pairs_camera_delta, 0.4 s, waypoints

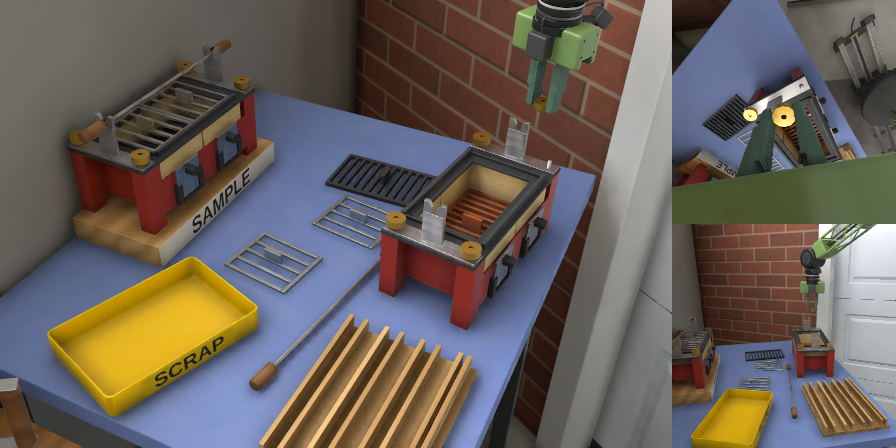R 308 -173 1211, -1 80 60, 66 46 -60, 24. Base. Camera 797, 1 -80 -60

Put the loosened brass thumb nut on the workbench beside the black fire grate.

position x=-16 y=-14 z=+20 rotation rx=-0.4 ry=+27.7 rz=+21.0 grip=-24 | base forward=+0 left=+0 turn_left=+0.0
